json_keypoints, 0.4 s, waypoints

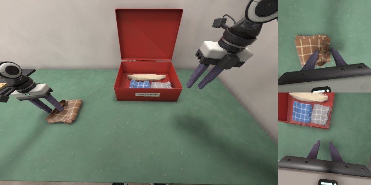R 457 -233 1012, 14 11 -98, 0 -99 -11, 40. L 461 470 823, 0 -9 -100, -9 99 -9, 58. Base. Head 0 46. Camera 151 0 1281, 70 0 -72, 0 -100 0
{"right": {"points": [439.2, -246.0, 1130.3, 456.6, -203.5, 1015.5, 456.5, -263.3, 1009.1]}, "left": {"points": [460.4, 480.7, 942.9, 457.2, 509.0, 819.9, 464.3, 431.2, 826.9]}, "base": [0.0, 0.0, 0.000], "head": [0.002, 0.799]}

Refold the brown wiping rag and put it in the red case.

{"right": {"points": [439.2, -246.0, 1130.4, 456.6, -203.5, 1015.6, 456.5, -263.3, 1009.1]}, "left": {"points": [459.5, 484.6, 938.5, 456.2, 513.0, 815.5, 463.3, 435.2, 822.4]}, "base": [-0.2, 0.0, 0.000]}
